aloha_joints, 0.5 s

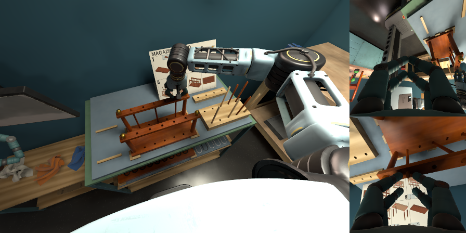R joints 87 38 -94 97 73 -79 -18, 541 -147 1012, 25 -4 -97, 19 98 1, 18, tips 19 -17 131, 19 17 131, -19 17 131, -19 -17 131. L joints 118 88 -117 96 -54 104 -18, 347 383 1103, -30 -53 -79, 87 -50 0, 0, tips 19 8 130, 19 -5 130, -19 -7 131, -19 6 130. Torso joints 785. Base. Head -16 57. Camera 121 -18 1472, 53 -15 -84, -28 -96 0
[2.057, 1.543, -2.050, 1.673, -0.938, 1.809, -0.317, 0.00, 0.019, 0.008, 0.130, 0.019, -0.005, 0.130, -0.019, -0.007, 0.131, -0.019, 0.006, 0.130, 1.517, 0.668, -1.646, 1.692, 1.271, -1.371, -0.313, 0.16, 0.019, -0.017, 0.131, 0.019, 0.017, 0.131, -0.019, 0.017, 0.131, -0.019, -0.017, 0.131, 0.785, 0.000, 0.000, 0.000, -0.284, 0.989]

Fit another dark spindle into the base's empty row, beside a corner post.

[2.058, 1.544, -2.049, 1.676, -0.938, 1.809, -0.315, 0.00, 0.019, 0.006, 0.129, 0.019, -0.001, 0.129, -0.019, -0.003, 0.129, -0.019, 0.003, 0.129, 1.625, 0.766, -1.552, 1.766, 1.381, -1.512, -0.368, 0.16, 0.019, -0.018, 0.131, 0.019, 0.018, 0.131, -0.019, 0.017, 0.131, -0.019, -0.017, 0.131, 0.785, 0.000, 0.000, 0.000, -0.284, 0.989]
